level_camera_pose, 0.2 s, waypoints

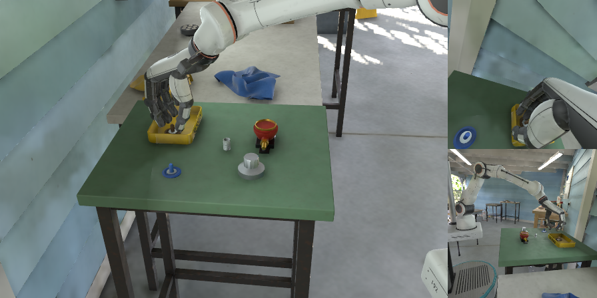R -143 527 948, -5 100 3, -83 -6 56, 25, tips 21 43 177, 30 89 178, 6 89 178, -18 89 172, -39 93 155. Camera 1458, -2 54 84, 100 4 0
R464632487495600503417494556025t500500500i500500500m500500500r500500500l500500500

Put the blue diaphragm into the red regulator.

R466632473496600502413495550025
